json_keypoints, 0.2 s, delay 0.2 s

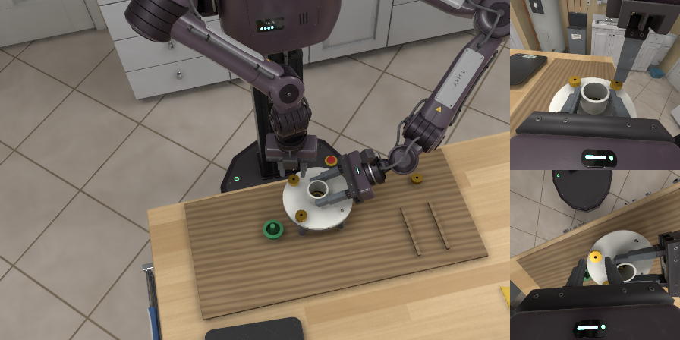R 418 -43 143, 0 0 -100, 28 96 0, 36. L 468 6 113, 0 -94 -34, -100 0 0, 49. Base. Camera 1159 -160 1366, -53 2 -85, 17 98 -8
{"right": {"points": [417.9, -43.5, 262.9, 410.2, -70.5, 142.9, 425.7, -16.4, 142.9]}, "left": {"points": [468.2, 118.8, 153.6, 433.6, 5.8, 113.1, 503.1, 5.9, 113.1]}, "base": [0.0, 0.0, 0.000]}

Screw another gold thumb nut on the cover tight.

{"right": {"points": [418.2, -43.4, 259.4, 410.6, -70.4, 139.4, 425.9, -16.3, 139.4]}, "left": {"points": [468.3, 118.8, 153.8, 438.8, 5.8, 113.3, 498.3, 5.9, 113.2]}, "base": [0.1, -0.1, 0.000]}
